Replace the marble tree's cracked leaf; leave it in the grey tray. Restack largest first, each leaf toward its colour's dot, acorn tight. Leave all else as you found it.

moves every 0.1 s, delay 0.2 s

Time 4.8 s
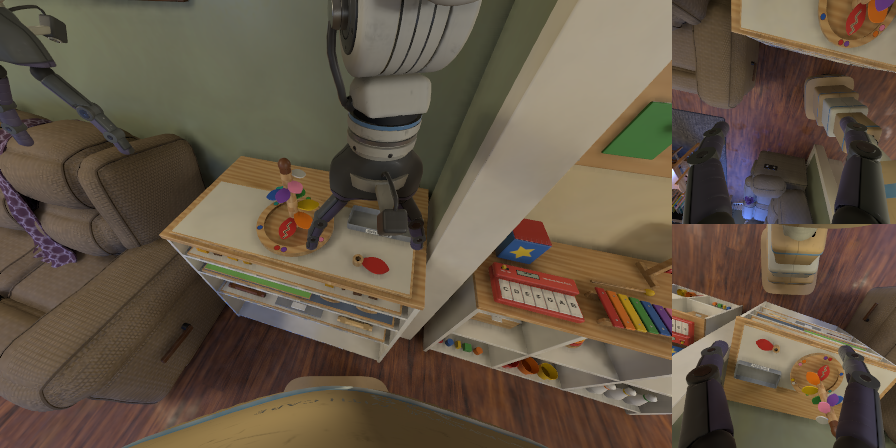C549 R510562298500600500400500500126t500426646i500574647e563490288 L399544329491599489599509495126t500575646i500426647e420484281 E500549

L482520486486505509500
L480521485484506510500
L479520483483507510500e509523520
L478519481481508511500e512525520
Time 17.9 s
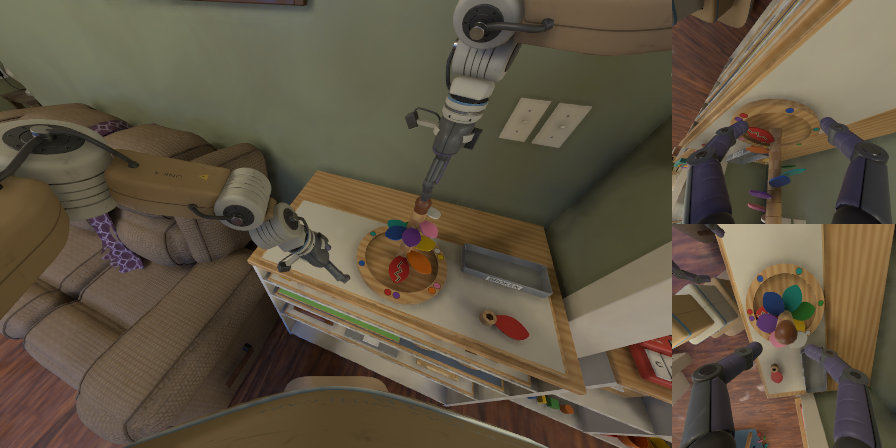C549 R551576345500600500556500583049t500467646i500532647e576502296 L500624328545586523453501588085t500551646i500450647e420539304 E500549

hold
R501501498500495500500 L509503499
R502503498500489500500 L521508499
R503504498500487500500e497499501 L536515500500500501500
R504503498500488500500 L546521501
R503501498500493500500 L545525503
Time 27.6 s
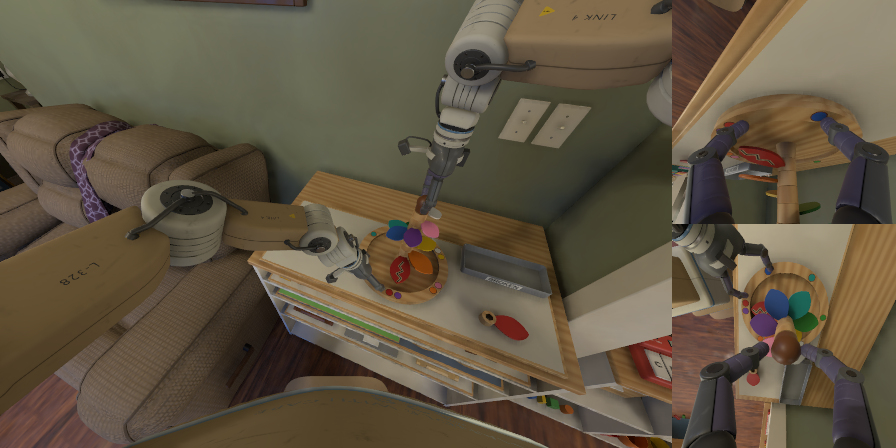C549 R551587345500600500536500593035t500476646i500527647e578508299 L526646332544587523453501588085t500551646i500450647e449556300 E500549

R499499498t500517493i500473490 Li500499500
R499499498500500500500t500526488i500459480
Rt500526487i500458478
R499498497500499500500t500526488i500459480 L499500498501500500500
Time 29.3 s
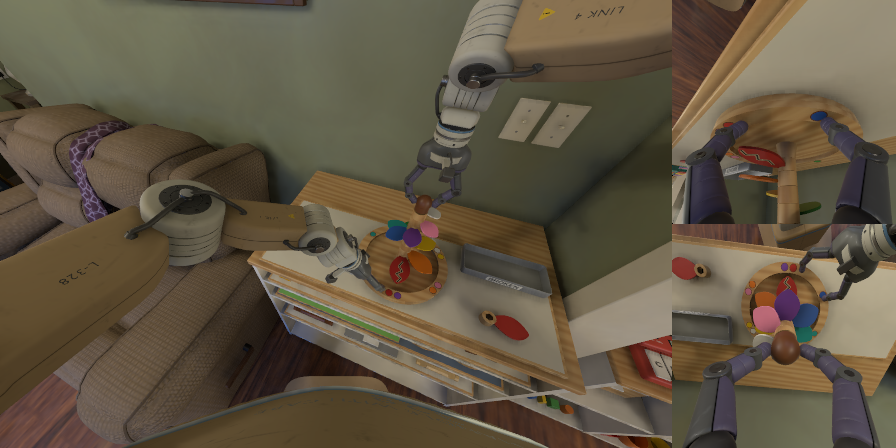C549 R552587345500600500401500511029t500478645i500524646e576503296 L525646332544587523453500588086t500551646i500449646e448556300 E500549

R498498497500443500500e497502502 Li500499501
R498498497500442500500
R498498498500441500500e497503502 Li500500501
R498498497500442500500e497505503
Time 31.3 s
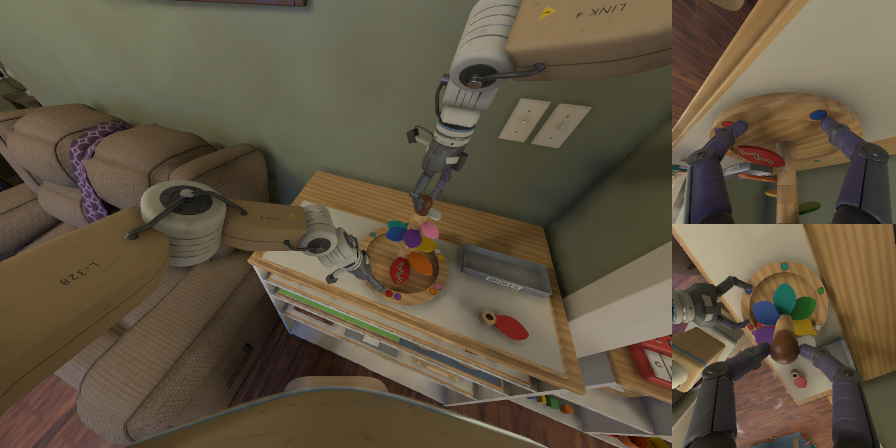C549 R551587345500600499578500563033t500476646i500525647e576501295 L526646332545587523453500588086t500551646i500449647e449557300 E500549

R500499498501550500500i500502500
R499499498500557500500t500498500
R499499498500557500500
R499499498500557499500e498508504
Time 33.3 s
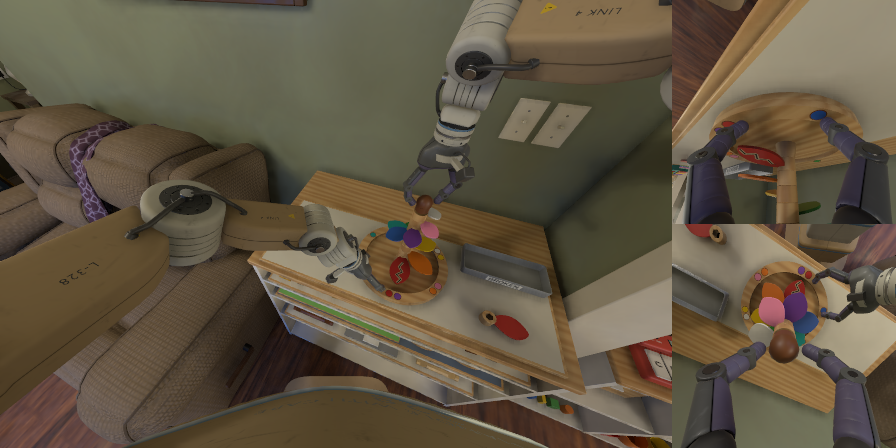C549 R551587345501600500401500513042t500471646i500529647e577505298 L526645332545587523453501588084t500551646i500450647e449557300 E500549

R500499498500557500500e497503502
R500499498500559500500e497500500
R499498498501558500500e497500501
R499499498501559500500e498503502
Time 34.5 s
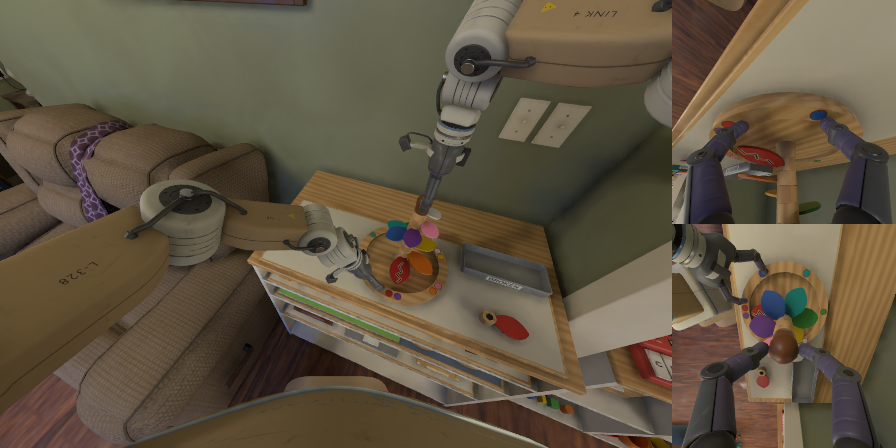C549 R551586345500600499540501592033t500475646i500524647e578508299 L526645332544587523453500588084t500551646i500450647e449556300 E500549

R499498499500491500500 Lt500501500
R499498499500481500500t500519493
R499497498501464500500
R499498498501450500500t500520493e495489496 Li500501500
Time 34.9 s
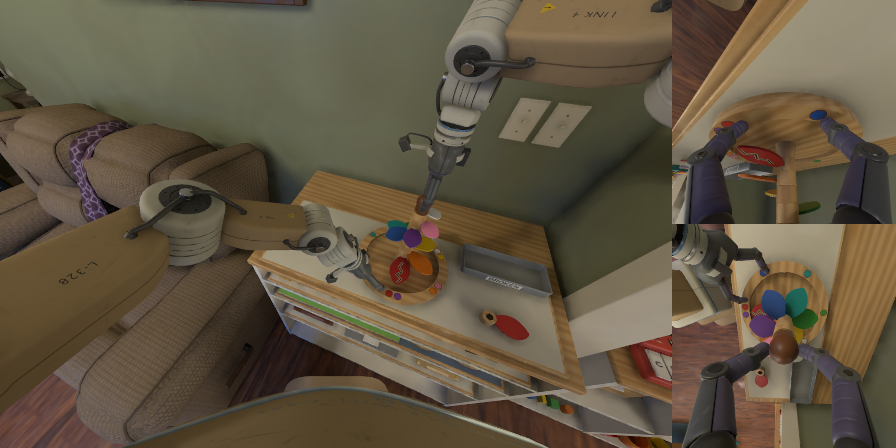C549 R551587345500600499532501595030t500476645i500522646e577508299 L526645332545587523453501588085t500551646i500450647e448556300 E500549

R499498498500444500500
R499497498500442500500
R499498498500442500500
R499498498500442499500e496500500
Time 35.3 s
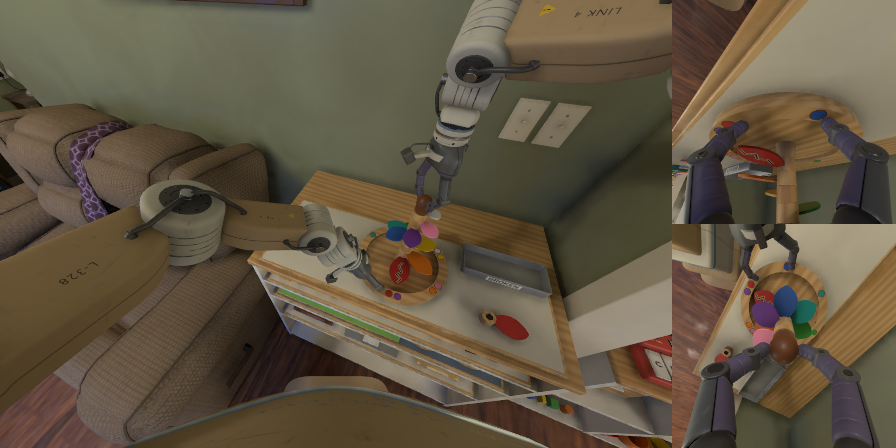C549 R551587345500600500461500592030t500476646i500523646e576503297 L526645332545587523453501588085t500551646i500450647e449556300 E500549

R499498498500442499500
R500498499500442500500e498503502
R500498498500442500500
R500498498500443500500e498502501 Li500501500
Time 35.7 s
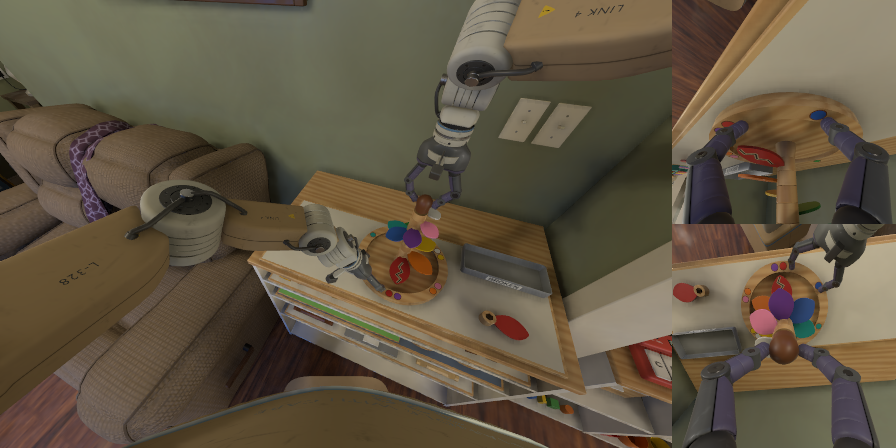C549 R551587345501600500405501532030t500477646i500523646e576502296 L526645332544587523453501588085t500552646i500450647e449557300 E500549

R499498498500442500500e497504503
R499498499500442500500e498504503
R500498498500442499500 Lt500499500
R500498498500442499500e496501501
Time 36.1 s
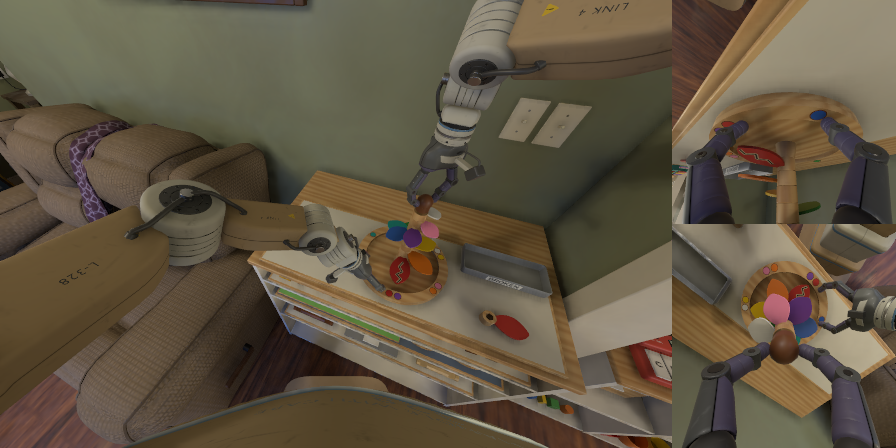C549 R551586345500600500414500450030t500477646i500523646e577503296 L526645332544587523453500588085t500552646i500450646e449556300 E500549

R499498498500442500500e498504502
R500498498500442500500e498503502
R500498498500442500500e497502501
R500498498500442500500e497502501
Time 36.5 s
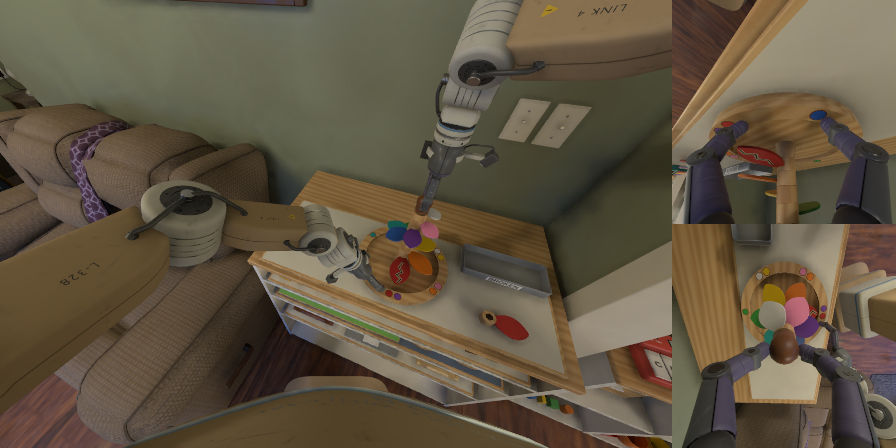C549 R551586345500600500480500402030t500477646i500523646e577502296 L526645332544587523453500588085t500551646i500450646e449556300 E500549

R500498498500443500500e497502501
R500498499500443500500e497503502
R500498499500442500500e497503502
R499498498501441500500
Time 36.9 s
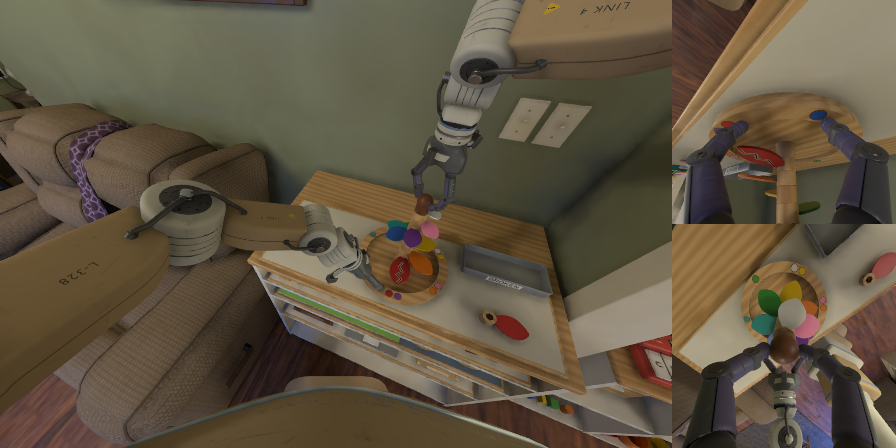C549 R551586345500600500568500427030t500477646i500523646e577502296 L526645332544587523453500588085t500551646i500450646e449556300 E500549

R499498498501441500500e496499500
R500498499500442500500e496503502
R500498499500442500500e496504503
R499498499500444500500t500514495i500478492 Li500500501
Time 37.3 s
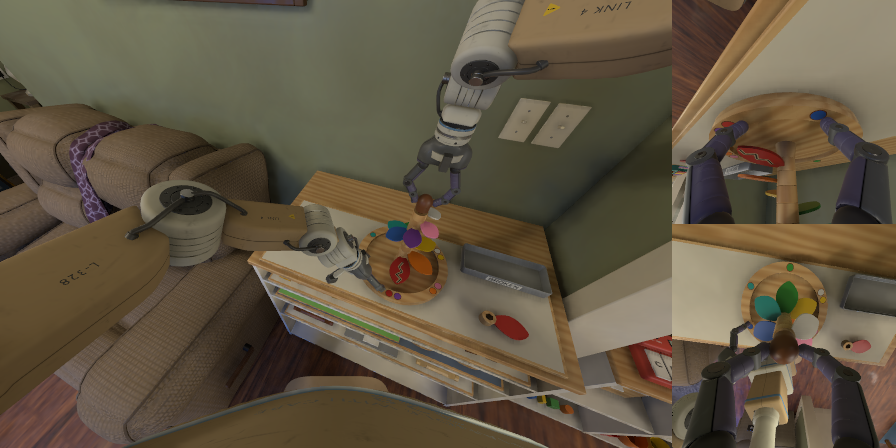C549 R551586345500600500600500493030t500477646i500523646e576502296 L526645332544587523453500588085t500551646i500450646e449556300 E500549

R499498498500457500500t500505499i500492498
R499498498500473500500t500499500i500501500
R499498498500495500500t500497500i500503500
R499498498500515500500t500496500i500504500
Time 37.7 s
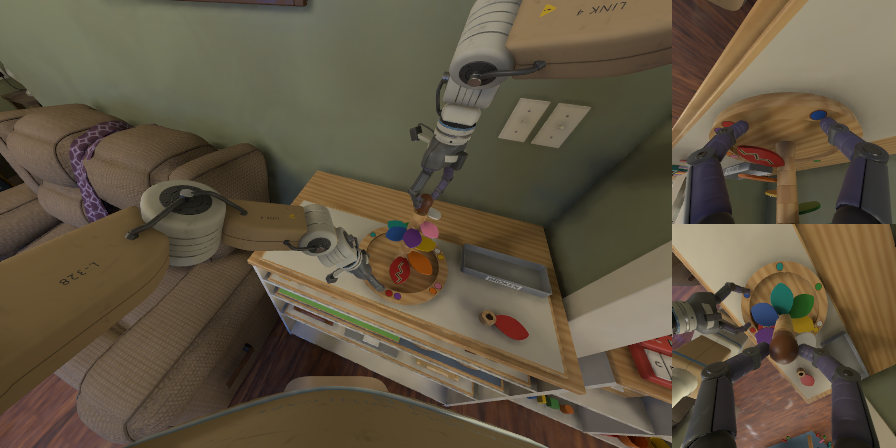C549 R551586345500600500581500559031t500476646i500523646e575501295 L526645332544587523453500588084t500551646i500450647e449556300 E500549

R500499498500536500500
R500499498500551500500i500502500
R499499499501559500500i500502500
R499499498500560500500t500499500
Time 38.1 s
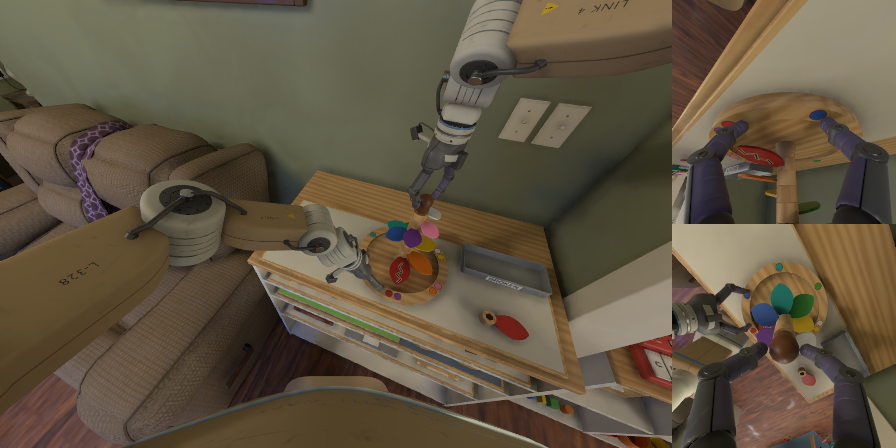C549 R552586345500600500595500532039t500472646i500527647e577503296 L526645332545587523453501588085t500551646i500450647e449556300 E500549

R500499498500560500500e498507504
R499499498500560499500e496502501
R499498498500559499500e495501501
R499498498500558500500t500505500i500495500e496501501 Li500500499
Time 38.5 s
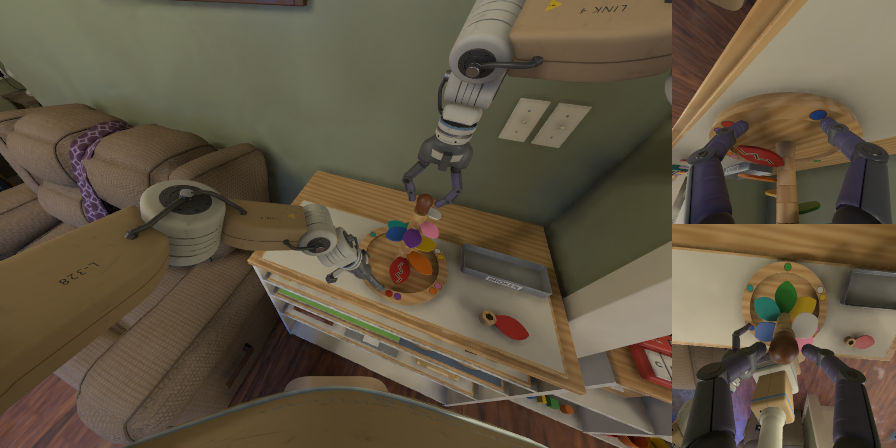C549 R551586345500600500579500439041t500471646i500529647e578505297 L526645332545587523453501588085t500551646i500450647e448556300 E500549

R499499498500545500500
R499499498500529500500t500505500i500495500
R499499498500514500500t500505500i500495500
R499499498500505500500t500504499i500493498
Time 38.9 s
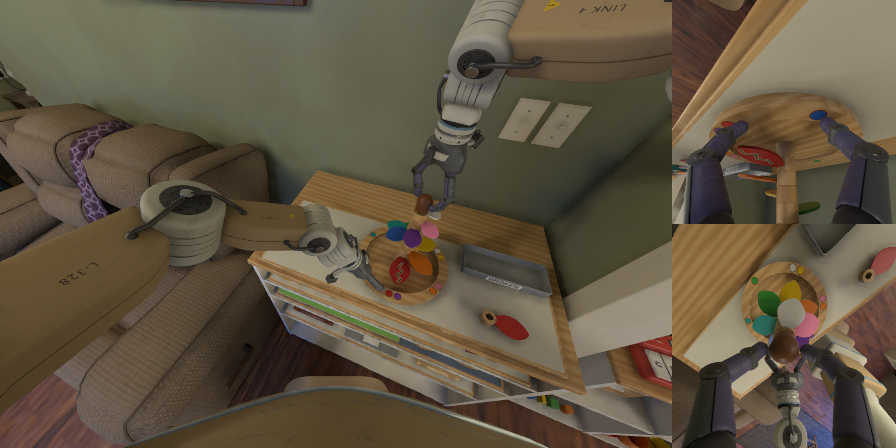C549 R551586346500600500529500404034t500475646i500526647e578506298 L526645332544587523453500588085t500551646i500450646e449557300 E500549

Rt500511496i500482494 Lt500501500i500500501
Rt500518493i500472489
R499499498500498500500t500519492i500471488
R499498498500491500500t500520493i500471488
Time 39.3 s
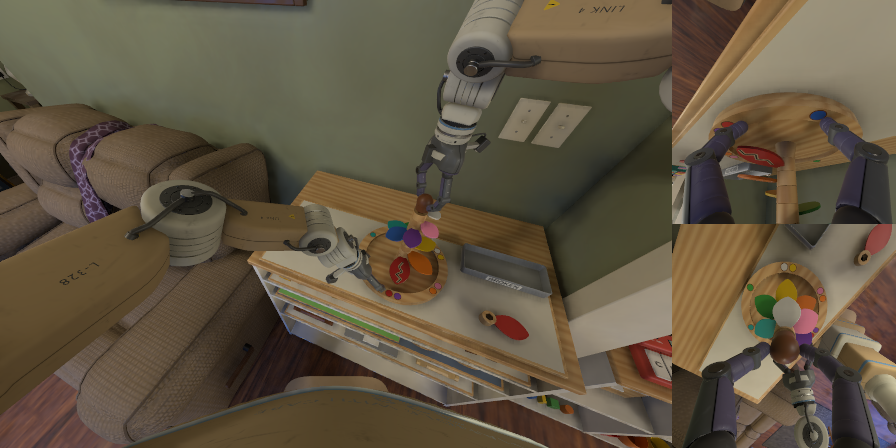C549 R551586345500600500521500402031t500477646i500524646e578506298 L526645332544587523453500588085t500551646i500449646e449556300 E500549

R499498498500481500500
R499498498501463500500t500519493
R499498498501449500500
R500498498500442500500
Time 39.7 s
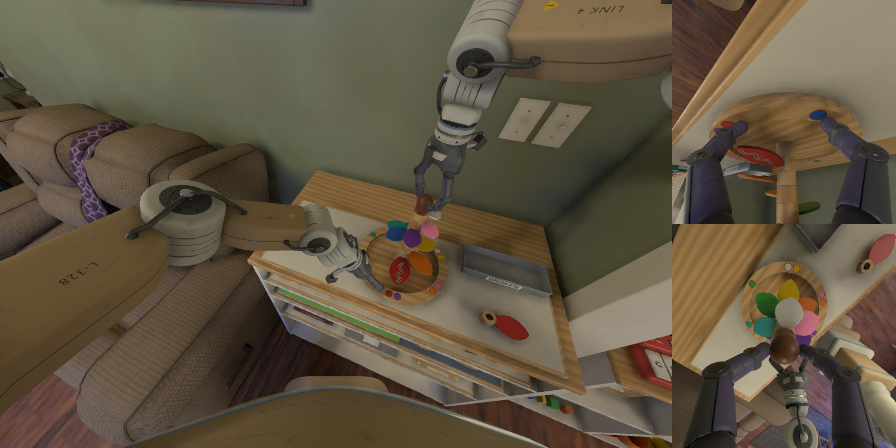C549 R551586345500600500540500408029t500478646i500524646e577504297 L526645332544587523453500588085t500551646i500449646e449556300 E500549

R500498498500439500500e494497499
R500498498500440500500
R500498498500440500500e496501501
R500498498500441500500e497503502
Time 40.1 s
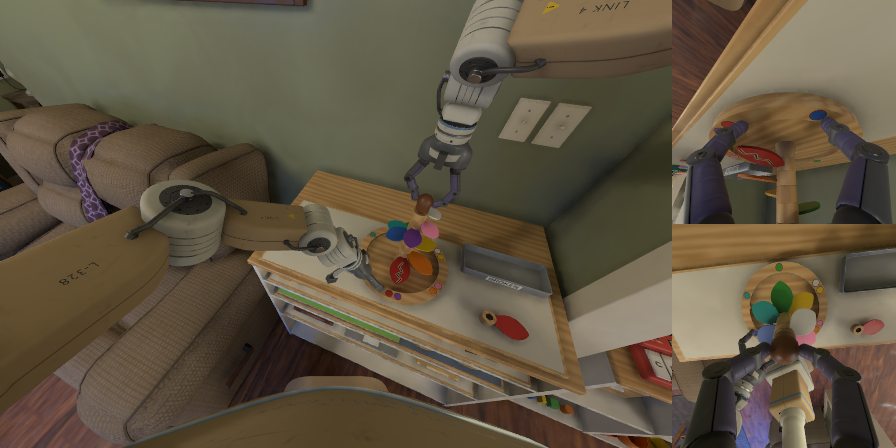C549 R551586345499600500595500470029t500477646i500523646e576501295 L526645332545586523453500588085t500551646i500449647e449556300 E500549

R500497498500443500500
R500497498500455500500
R499496498501471500500
R499498498500485500500
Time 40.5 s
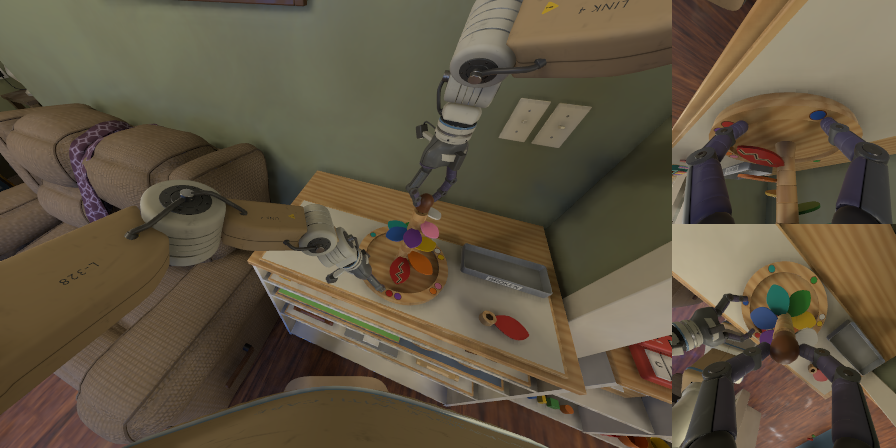C549 R551585345500600499583500555029t500477646i500523646e575500295 L526645332544587523453500588085t500551646i500449647e449556300 E500549

R500498499
hold
hold
R499494498 L495494497
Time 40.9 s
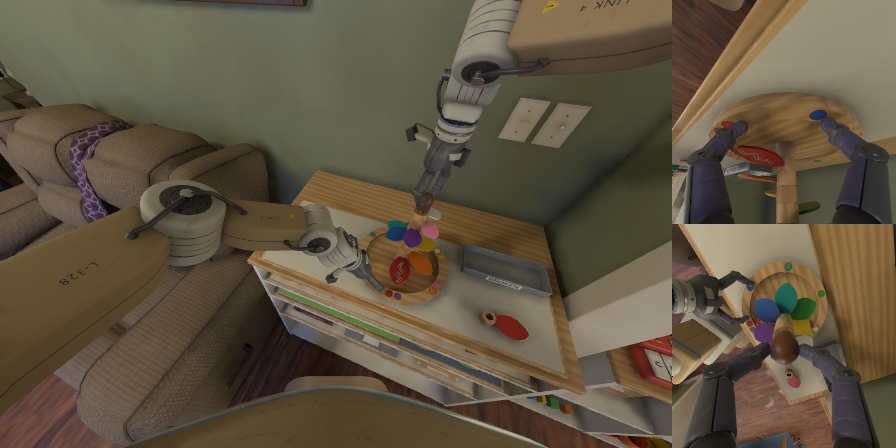C549 R551585345500600499575501566029t500477646i500523646e575500295 L526645332544587523453500588085t500551646i500449647e449556300 E500549

R500489498501501500500 L491486495t500494500i500506500
R503483495501504500500 L485473494501497500500t500488500i500512500e484478509
R508483491500509500500 L479462494500494500500e477472510
R520495484500519500500 L474452497500490500500t500493500i500512500e474469508
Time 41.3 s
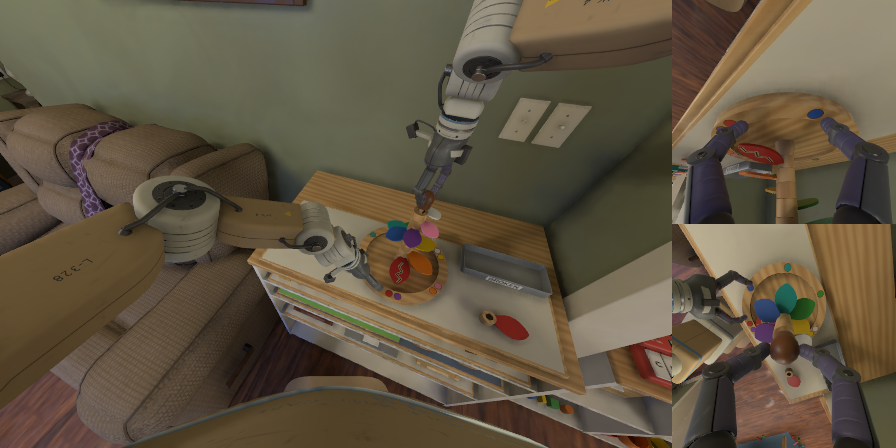C549 R552582345500600500576500565029t500477646i500523646e575497293 L523642331544587524453500588080t500548646i500452647e444552302 E500549

R532511477500530500500 L471445500500487500500t500496500i500512500e473464506
R540526472500538500500 L470442501500485500500t500490500i500505500
R542535471499541500500 L471443501499484501500t500496500i500505500
R539542473500543500500 L470441503499483501500t500495500i500503500
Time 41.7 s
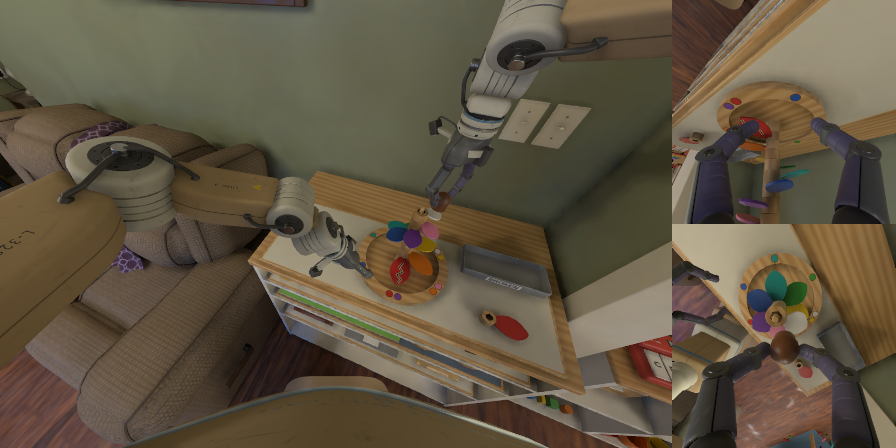C549 R562583338500600500593500537029t500477646i500523646e592499290 L512622330540586531439500580055t500538646i500467647e433538305 E500549

R533546477500542499500 L470443502499483500500t500497500i500506499
R528552479500543499500 L469443502500484500500t500489498i500517496e486458491
R525555481500543500500e529546499 L471447502500485501500t500496499i500506499
R524555482500543500500 L478458501499488501500t500501500i500496501
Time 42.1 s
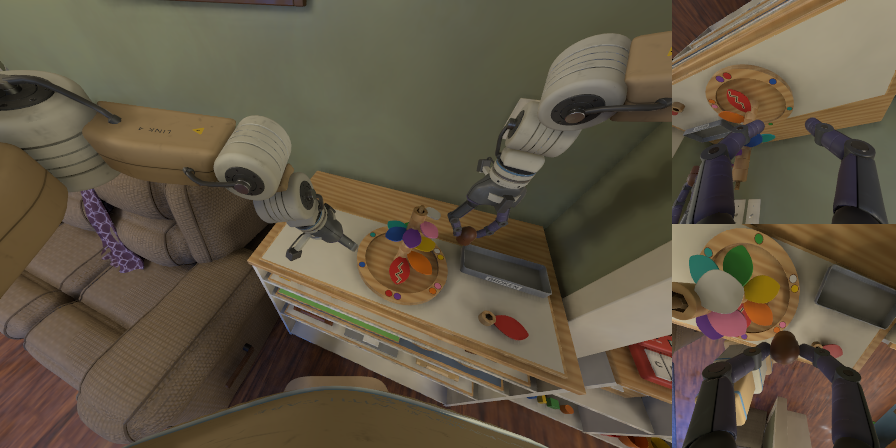C549 R578602328500600500597500475029t500477646i500523646e609512288 L499598332532586539422500563043t500531646i500471646e424520303 E500549

R523555483500540500500 L486471500499492500500t500504501e495479492
R519554486501533499500 L492484499e497487494
R513549490501523499500e507537499
R506543494501514500500e502535501
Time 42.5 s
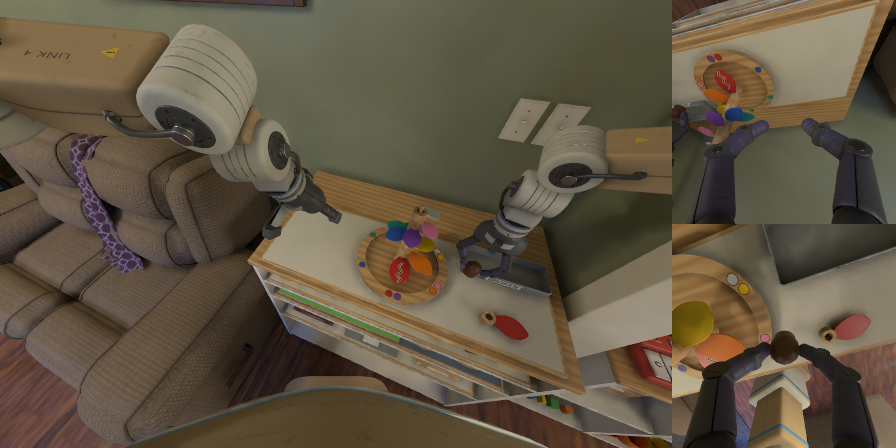C549 R588627321500600499565500424029t500477646i500523646e618530287 L491582333526586544414500550041t500530646i500472647e422510299 E500549

R502535497 L498499499
R499522499
R499511499t500515495i500477492 L499499499500499500500
R499504499t500505499i500492498
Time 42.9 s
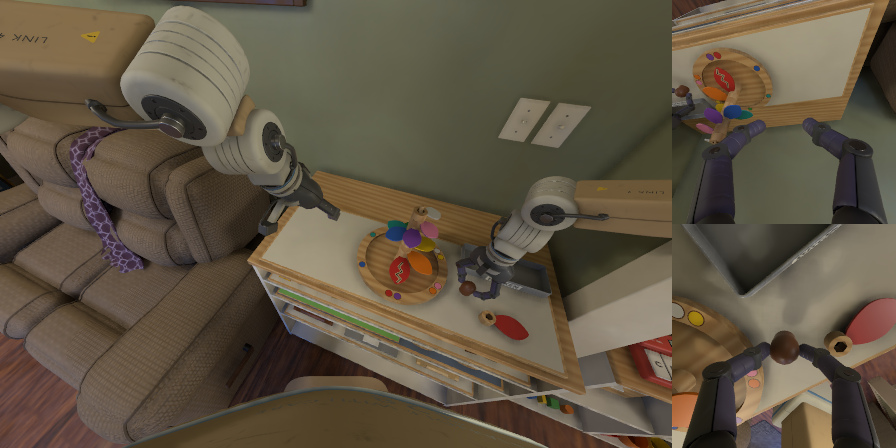C549 R591645319500600500551500414029t500477646i500523646e618541287 L491582333525587543414500550043t500530646i500471647e421509299 E500549

Rt500499500i500501500 L499499498
R499499499t500497500i500503500
Rt500495500i500505500
Rt500490500i500509500
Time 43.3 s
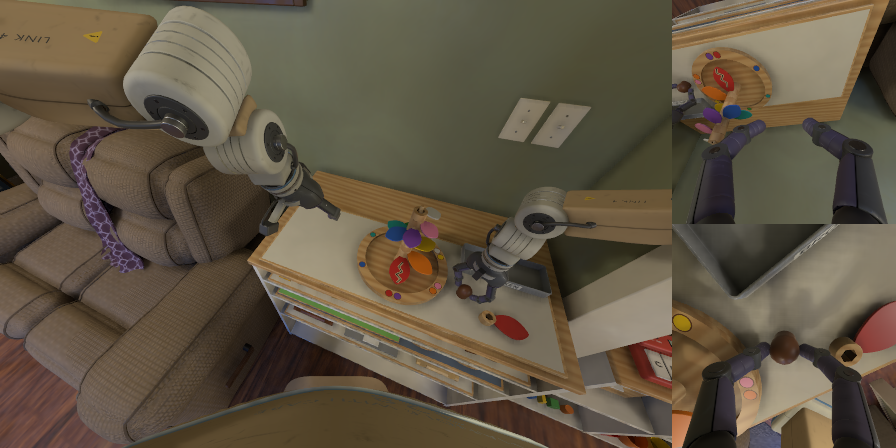C549 R591647320500600500552500414033t500476646i500525647e618542287 L491582333525587543413500550043t500530646i500471647e422509299 E500549

Rt500492500i500507500
Ri500504500
Rt500499500
hold
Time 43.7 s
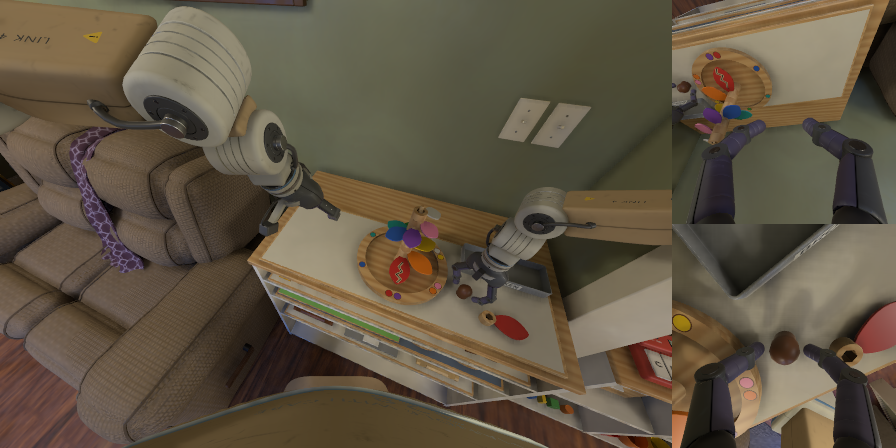C549 R591647320500600500552500414049t500467646i500533647e618542287 L491582333525587543413500550043t500530646i500471647e422509299 E500549

R499497499
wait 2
L498499498
hold
R499495499
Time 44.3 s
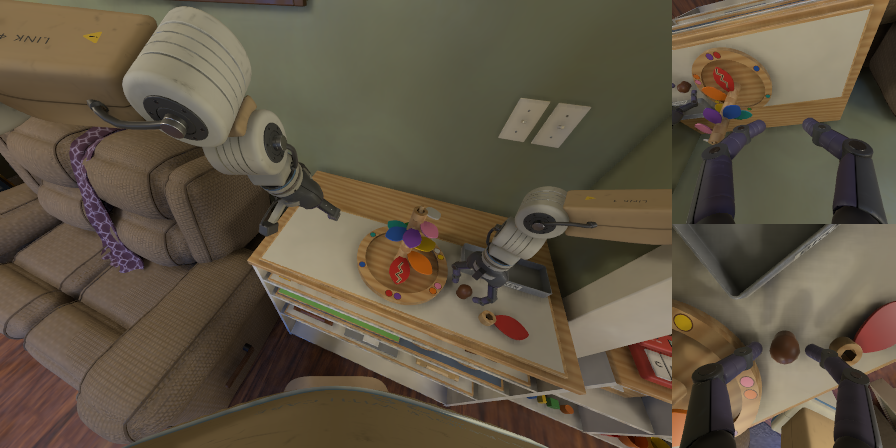C549 R591647320500600500552500414050t500466646i500533647e618542287 L491582333525587543413500550043t500530646i500471647e422509299 E500549

R499488499
R499476499t500503499i500496499
R499463499t500509498i500487497
R498454499t500504499i500494499
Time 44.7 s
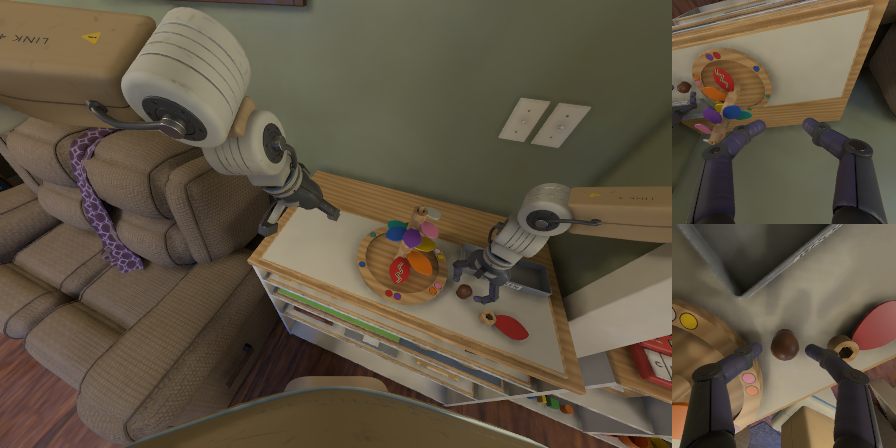C549 R591642320500600501552501414049t500467646i500532647e619539286 L491582333525587543413500550043t500530646i500471647e422509299 E500549

R499448498t500510498i500485497
R499451499t500498502i500505502
R499464499
R499478499t500494502
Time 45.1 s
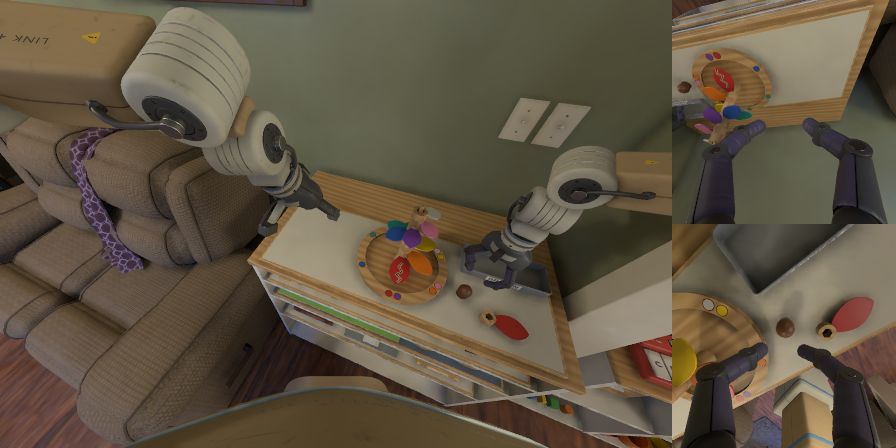C549 R591622320500600501552501414029t500475644i500521645e623529282 L491582333525587543413500550043t500530646i500471647e422510299 E500549

R499490499
hold
hold
hold
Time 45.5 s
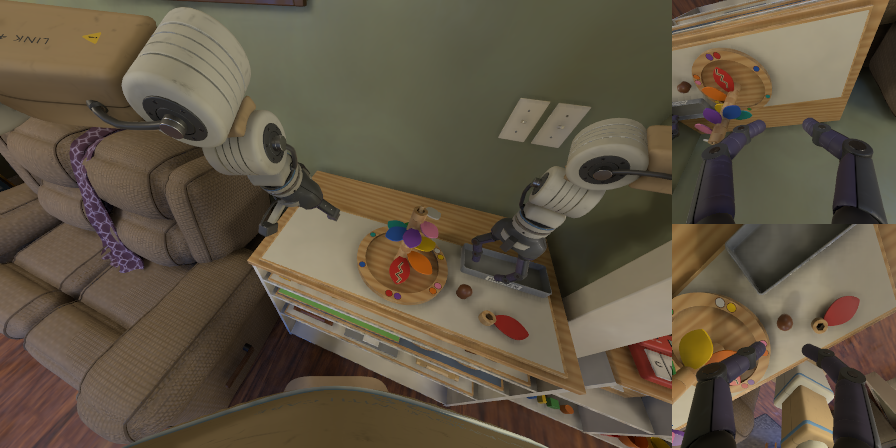C549 R591617320500600501552501414043t500470646i500529647e623526282 L491582333525587543413500550043t500530646i500471647e422510299 E500549

R499498498 B501500496
B502499485
B503498469
B505497452
B506496441
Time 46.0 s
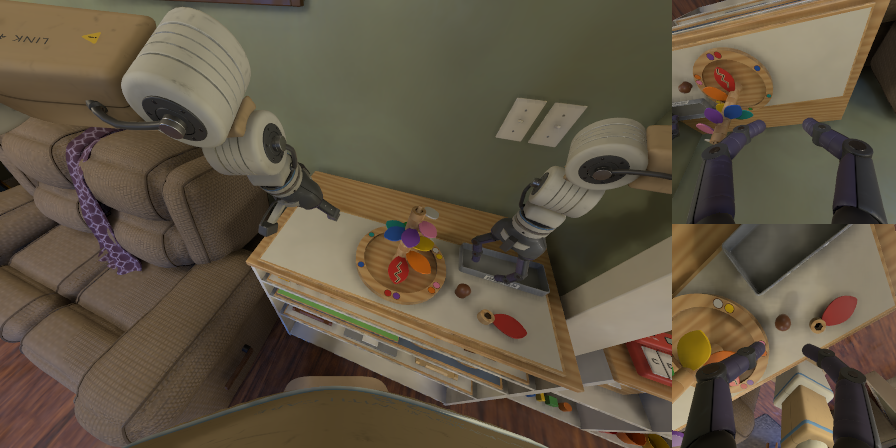C549 R591617320500600500552500414043t500470646i500529647e624526280 L491582333525587544413500550043t500530646i500471647e424510301 E500549

B507495433
B507495432
B507496434
B506496439
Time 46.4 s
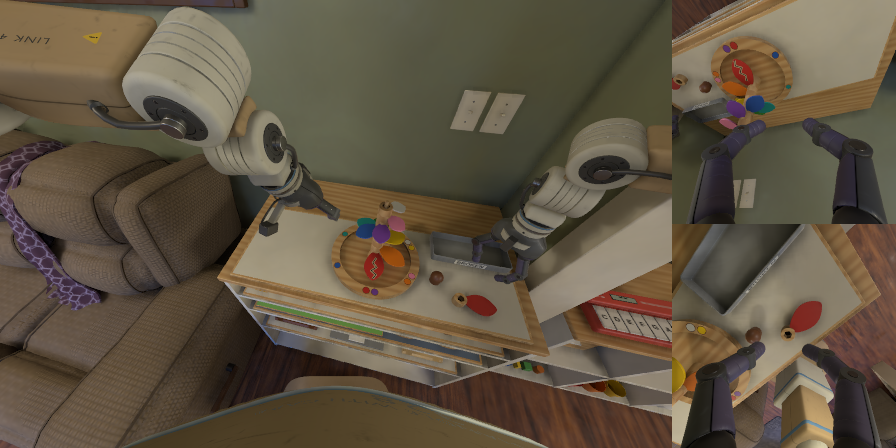C549 R591617320500600500552500414043t500470646i500529647e623526281 L491582333525587543413500550043t500530646i500471647e422509299 E500549

B505497451
B504498465
B502499482
hold
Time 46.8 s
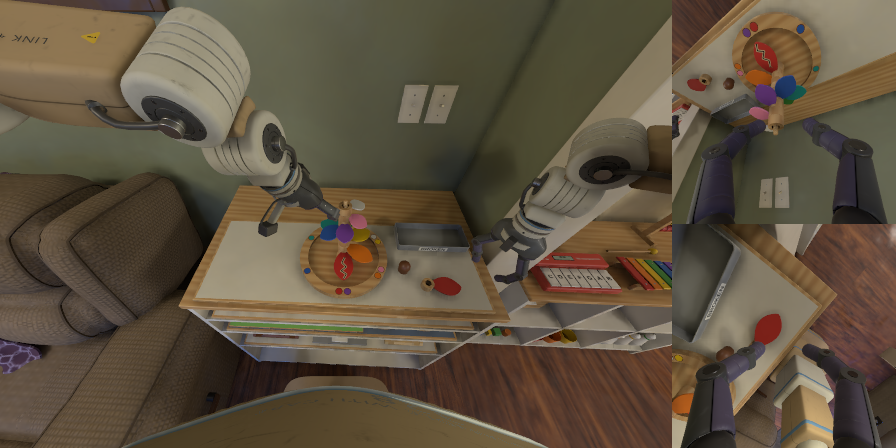C549 R591617320500600501552501414043t500470646i500529647e623526281 L490582333525587543413500550043t500530646i500471647e422509300 E500549

hold
hold
hold
L503500505
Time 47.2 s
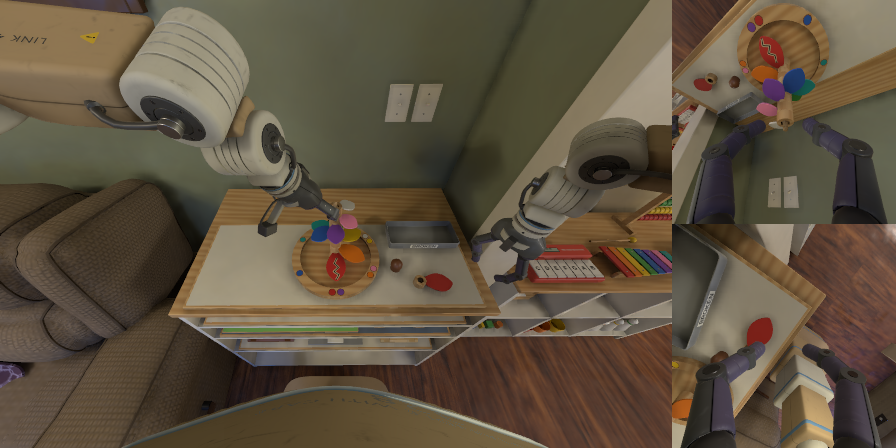C549 R591617320500600501552501414043t500470646i500529647e623526282 L490582333525587543413500550043t500530646i500470647e422510299 E500549

L507502513
L511505520
L513507524
L511507521
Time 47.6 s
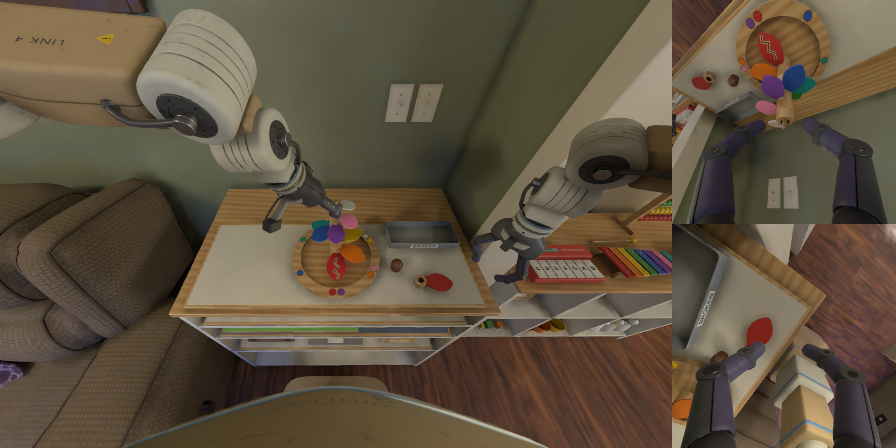C549 R591617320500600500552500414043t500470646i500529647e623526282 L493583337525587543413500549043t500530646i500471647e425511301 E500549

L508506515
L504504507
L501501502
hold
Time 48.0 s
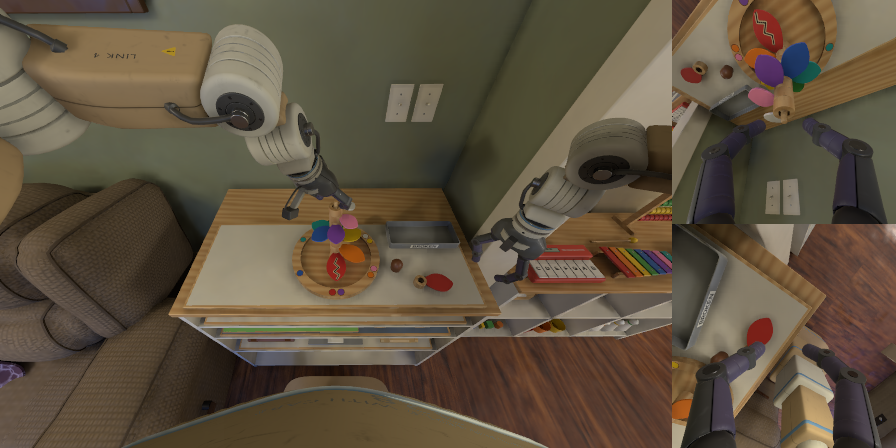C549 R591617320500600500552500414043t500470646i500529647e623526282 L497586345525587543413500550043t500530646i500471647e430515302 E500549

hold
hold
hold
L501506503
L503513507
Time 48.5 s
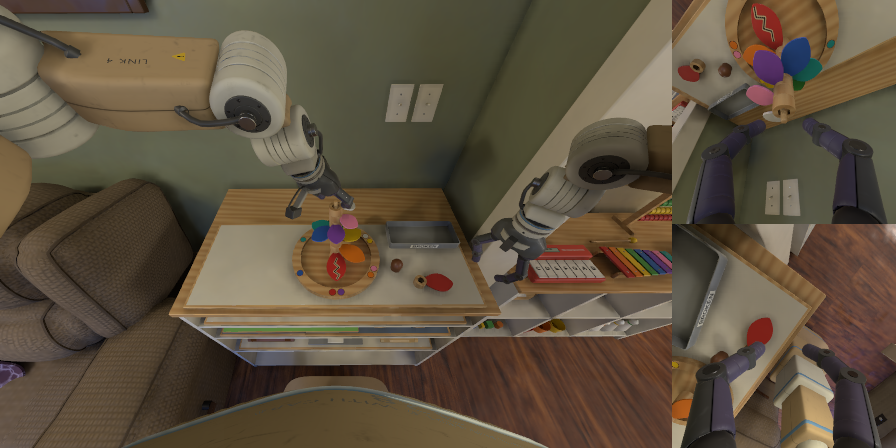C549 R591617320500600500552500414043t500470646i500529647e623526282 L498587346525587543413500550043t500530646i500471647e430515302 E500549

L502517506
L501517504t500495500i500506500
L500513501t500488500i500512500
L499506499i500512500
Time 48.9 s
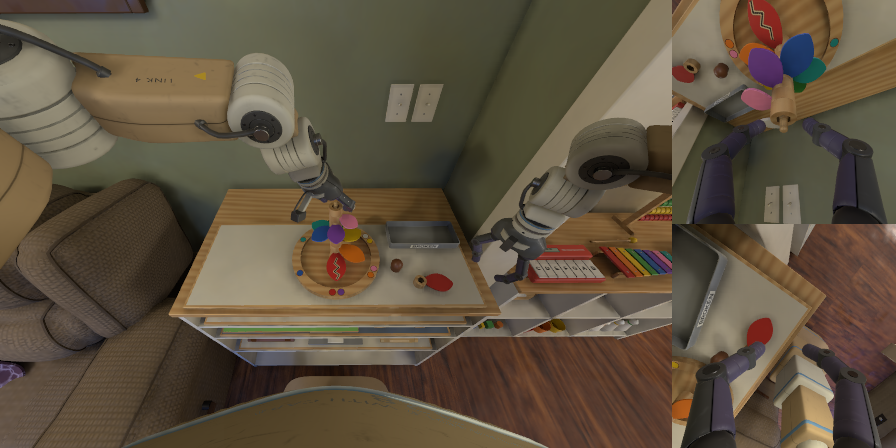C549 R591617320500600500552500414043t500470646i500529647e623526282 L499594349525587543413500550041t500529646i500471647e432520303 E500549

L499501498t500498500i500504499
Lt500495498i500511496
Lt500488495i500520492
Lt500484494i500523491
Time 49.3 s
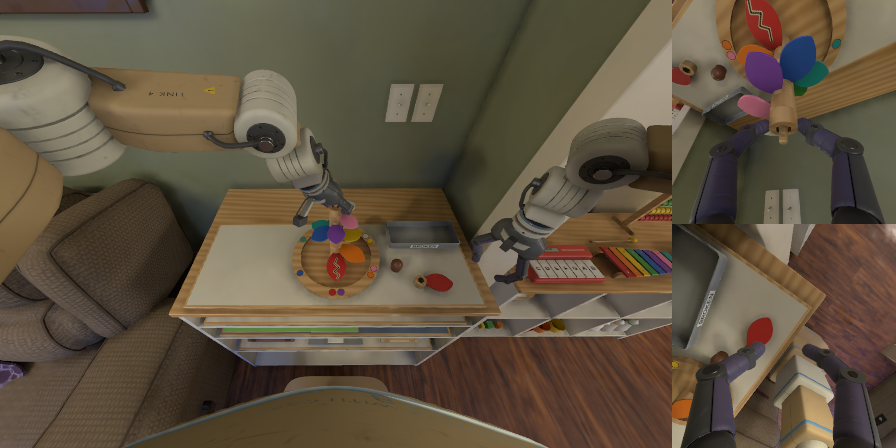C549 R591617320500600500552501414043t500470646i500529647e623526282 L499596349525587543413500550027t500522646i500479646e432521304 E500549

hold
L498492498t500484494i500523491
L499483498
L499469496500501500500
L500461491500503500500e499474492
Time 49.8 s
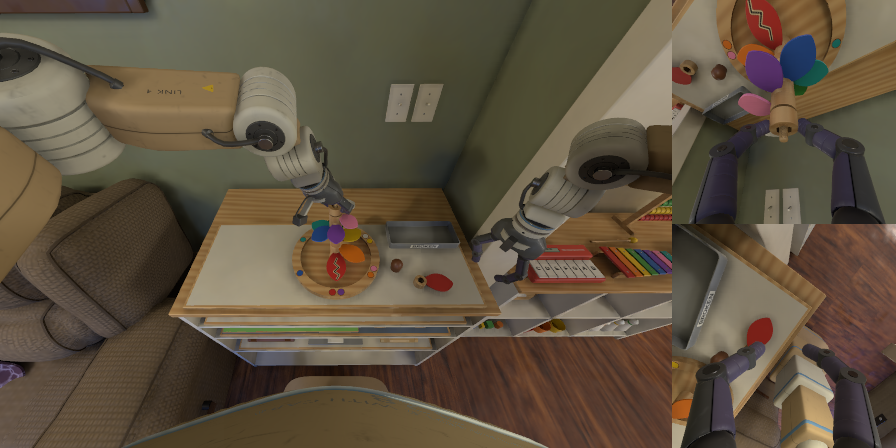C549 R591617319500600500552500414043t500470646i500529647e623526281 L499593349525587543413500550025t500521646i500479646e432519303 E500549

L502470478500507500500e495481494
L504489465500512500500e490494498
L506509453500517500500e488504501
L506522447500520500500e488510503
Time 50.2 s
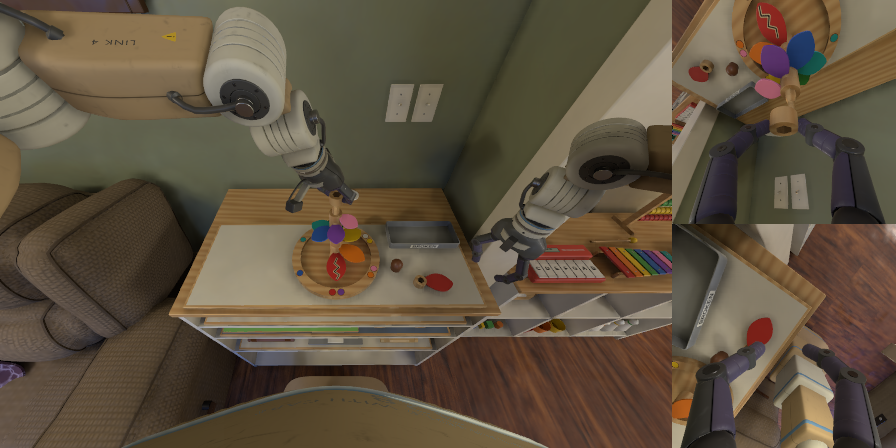C549 R591617320500600500552501414043t500470646i500529647e623526282 L501582341529586541419500558025t500521646i500479646e429512301 E500549

L498531453500521500500
L487536465499521500500
L473543479499522500500
L463547491499521500500
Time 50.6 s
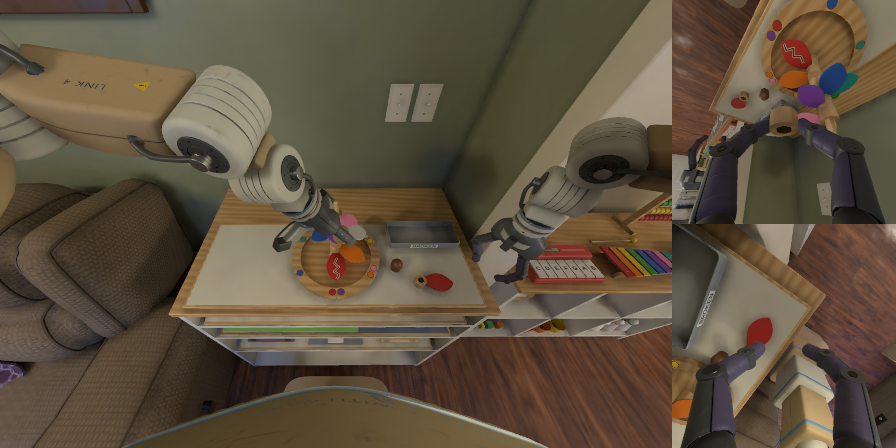C549 R591617320500600500552501414043t500470646i500529647e622526282 L501595322540586531440499580025t500521646i500479646e421519303 E500549

L458549496499521500500
L457549497500521500500
L457550497500522500500e462532484
L457550498501522500500e470527484
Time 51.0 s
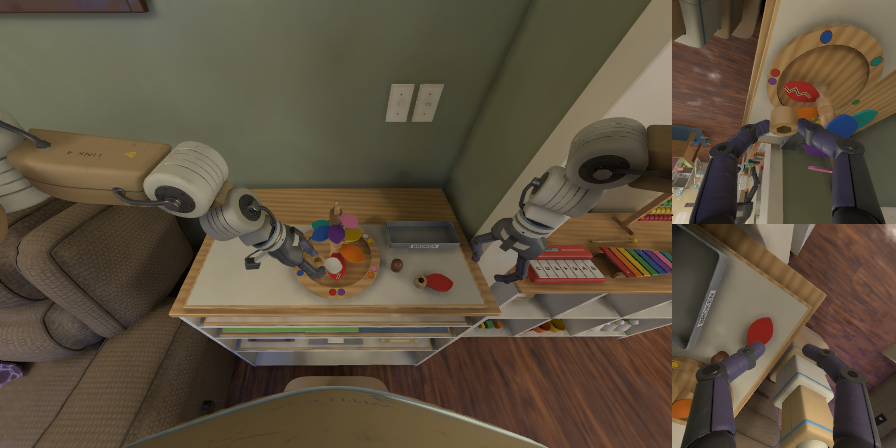C549 R591617320500600500552500414043t500470646i500529647e623526281 L485615319547587516467500594025t500521646i500479646e401536299 E500549

L462548499501519499500e480524487
L468547498500516500500
L479543498500511500500
L489535499501506500500
